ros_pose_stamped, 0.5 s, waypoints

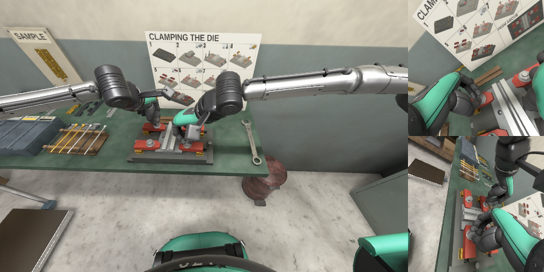R 415 16 87, 0 0 -100, 57 82 0, 1, tips 12 41 121, 24 57 123, 5 57 123, -10 40 59, -21 39 54. L 512 131 87, 0 1 -100, -100 3 0, 1, tips 16 -41 121, 23 -58 124, 5 -57 123, -9 -40 60, -21 -40 54. Base. Camera 142 -7 428, 64 -7 -76, -9 -100 1
right_pose: {position: {x: 0.4147, y: 0.0159, z: 0.0870}, orientation: {x: 0.300, y: 0.954, z: -0.002, w: 0.001}}
right_gripper: {position: 0.0011}
right_thumb: {thumb_x: 0.0124, thumb_y: 0.0409, thumb_z: 0.1214}
right_index: {index_x: 0.0239, index_y: 0.0566, index_z: 0.1232}
right_middle: {middle_x: 0.0049, middle_y: 0.0573, middle_z: 0.1227}
right_ring: {ring_x: -0.0096, ring_y: 0.0400, ring_z: 0.0593}
right_little: {little_x: -0.0211, little_y: 0.0393, little_z: 0.0538}
left_pose: {position: {x: 0.5118, y: 0.1313, z: 0.0872}, orientation: {x: -0.698, y: 0.716, z: 0.004, w: 0.005}}
left_gripper: {position: 0.0013}
left_thumb: {thumb_x: 0.0158, thumb_y: -0.0408, thumb_z: 0.1214}
left_index: {index_x: 0.0227, index_y: -0.0578, index_z: 0.1237}
left_middle: {middle_x: 0.0051, middle_y: -0.0565, middle_z: 0.1234}
left_ring: {ring_x: -0.0095, ring_y: -0.0403, ring_z: 0.0597}
left_little: {little_x: -0.0210, little_y: -0.0396, little_z: 0.0544}
base: {forward: 0.0000, left: 0.0000, turn_left: 0.000}

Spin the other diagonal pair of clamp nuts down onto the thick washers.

right_pose: {position: {x: 0.4128, y: 0.0161, z: 0.0830}, orientation: {x: 0.667, y: 0.745, z: -0.005, w: 0.002}}
right_gripper: {position: 0.0052}
right_thumb: {thumb_x: 0.0159, thumb_y: 0.0377, thumb_z: 0.1228}
right_index: {index_x: 0.0233, index_y: 0.0588, index_z: 0.1246}
right_middle: {middle_x: 0.0057, middle_y: 0.0598, middle_z: 0.1245}
right_ring: {ring_x: -0.0105, ring_y: 0.0429, ring_z: 0.0564}
right_little: {little_x: -0.0213, little_y: 0.0410, little_z: 0.0516}
left_pose: {position: {x: 0.5118, y: 0.1313, z: 0.0832}, orientation: {x: -0.297, y: 0.955, z: -0.001, w: 0.004}}
left_gripper: {position: 0.0075}
left_thumb: {thumb_x: 0.0153, thumb_y: -0.0354, thumb_z: 0.1228}
left_index: {index_x: 0.0229, index_y: -0.0588, index_z: 0.1238}
left_middle: {middle_x: 0.0058, middle_y: -0.0576, middle_z: 0.1237}
left_ring: {ring_x: -0.0104, ring_y: -0.0430, ring_z: 0.0574}
left_little: {little_x: -0.0210, little_y: -0.0406, little_z: 0.0524}
base: {forward: -0.0001, left: 0.0000, turn_left: 0.000}
